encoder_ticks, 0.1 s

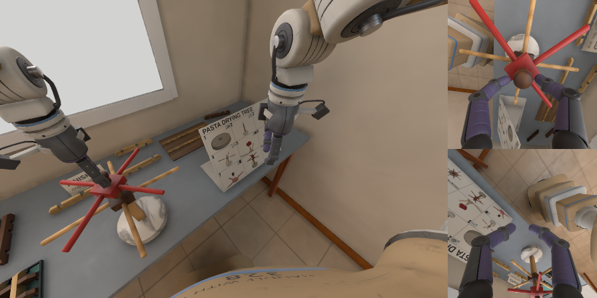R joints 148 26 -120 122 -61 42 26, 310 -205 336, 0 0 -100, -92 39 0, 22, tips 0 -20 146, 0 19 147. L joints 133 21 -119 102 -71 35 21, 388 207 302, 0 1 -100, 83 56 1, 42, tips 0 30 146, 0 -29 146. Torso joints 522. Base. Camera 97 -24 614, 67 -21 -71, -29 -96 0
3736,2339,679,3434,1355,2524,2346,22,0,-20,146,0,19,147,3560,2292,699,3209,1237,2445,2284,42,0,30,146,0,-29,146,522,0,0,2048

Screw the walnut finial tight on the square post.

3736,2339,679,3433,1355,2524,2346,22,0,-20,146,0,19,147,3564,2288,689,3204,1244,2452,2583,42,0,30,146,0,-29,146,522,0,0,2048
